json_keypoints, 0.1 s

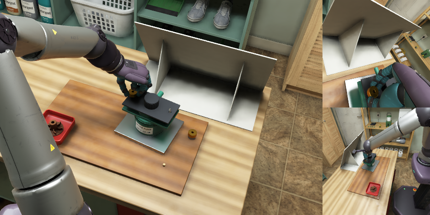R 557 -6 1023, 0 1 -100, 48 -88 -1, 18, tips 16 28 124, 24 62 126, 7 61 125, -10 43 56, -22 42 51. Base. Camera -229 -196 1836, 67 9 -73, 20 -98 6
{"arm": {"points": [557.3, -6.3, 1143.3, 548.3, 11.3, 1023.4, 566.6, -22.3, 1023.2], "thumb": [15.6, 28.3, 124.3], "index": [23.8, 62.3, 125.6], "middle": [6.5, 60.9, 124.5], "ring": [-10.1, 42.6, 56.0], "little": [-21.8, 41.6, 50.8]}, "base": [0.0, 0.0, 0.000]}

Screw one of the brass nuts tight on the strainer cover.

{"arm": {"points": [557.1, -1.9, 1143.6, 559.5, 8.9, 1023.6, 555.9, -14.0, 1023.7], "thumb": [19.6, 42.5, 120.8], "index": [22.0, 53.2, 122.3], "middle": [6.2, 54.0, 121.7], "ring": [-10.6, 42.0, 56.2], "little": [-21.4, 41.6, 50.7]}}
